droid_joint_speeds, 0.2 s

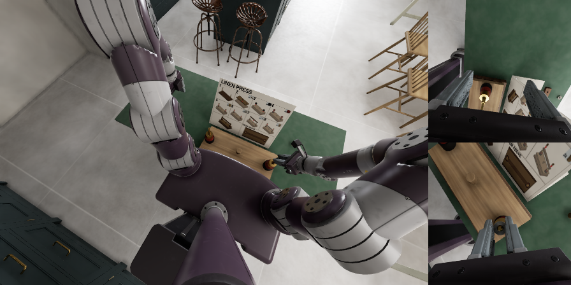R joints 24 -5 55 124 80 29 12, 279 -169 203, 19 43 -88, 91 -41 0, 22. L joints 39 8 14 119 0 38 -128, 306 384 309, 0 0 -100, 100 1 0, 92. Torso joints 809. Base. Camera -9 26 859, 32 16 -93, 45 -89 0

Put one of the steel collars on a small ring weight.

[0.00, 0.01, 0.11, -0.08, 0.07, -0.01, -0.08, 1.00, 0.00, 0.00, 0.00, 0.00, 0.00, 0.00, 0.00, 0.02, 0.000, 0.000, 0.000, 0.00]
